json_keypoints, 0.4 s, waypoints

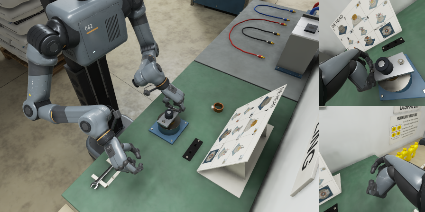R 570 -283 184, 51 50 -70, 71 -70 1, 9, tips 17 28 108, 26 64 109, 6 44 75, -13 40 66. L 474 49 93, 1 1 -100, -94 -34 -1, 4, tips 16 -32 107, 25 -61 108, 6 -44 70, -13 -40 62. Base. Camera 871 -518 918, -43 49 -76, 78 63 -3
{"right": {"points": [509.0, -342.8, 267.9, 559.4, -272.5, 183.4, 580.0, -293.0, 183.7], "thumb": [17.2, 28.2, 107.6], "index": [25.5, 64.1, 108.6], "middle": [5.6, 43.6, 74.7], "ring": [-13.1, 40.0, 66.3]}, "left": {"points": [473.0, 47.5, 213.2, 462.6, 44.8, 93.0, 485.1, 52.9, 93.3], "thumb": [16.1, -32.2, 107.3], "index": [25.3, -61.3, 107.8], "middle": [5.6, -43.9, 70.2], "ring": [-13.2, -40.4, 62.2]}, "base": [0.0, 0.0, 0.000]}

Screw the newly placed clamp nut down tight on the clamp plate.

{"right": {"points": [509.6, -342.7, 267.5, 560.0, -272.5, 183.1, 580.4, -292.7, 183.3], "thumb": [17.3, 28.4, 107.5], "index": [25.2, 64.2, 108.5], "middle": [5.6, 44.2, 74.3], "ring": [-13.1, 40.0, 66.4]}, "left": {"points": [472.7, 45.7, 214.1, 466.0, 41.4, 94.0, 480.9, 54.8, 94.4], "thumb": [20.0, -51.9, 97.7], "index": [24.2, -46.0, 98.8], "middle": [5.6, -43.7, 70.9], "ring": [-13.1, -40.3, 63.0]}}
